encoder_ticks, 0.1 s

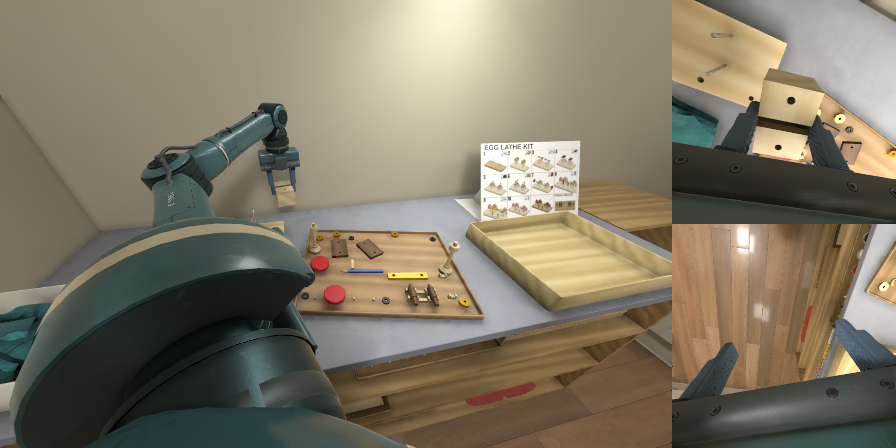R joints 126 22 -104 78 -57 97 -126, 479 -95 334, 0 0 -100, 0 100 0, 110. L joints 88 95 -74 65 84 -103 -133, 286 705 188, 0 -1 -100, 98 -21 0, 52. Torso joints 369. Base. Head 57 34. Camera 77 75 495, 45 69 -57, 84 -54 0
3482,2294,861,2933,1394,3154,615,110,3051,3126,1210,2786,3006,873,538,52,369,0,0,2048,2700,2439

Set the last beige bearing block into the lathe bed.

3482,2294,861,2934,1394,3154,615,110,3091,3187,1188,2773,2984,859,368,42,369,0,0,2048,2699,2439
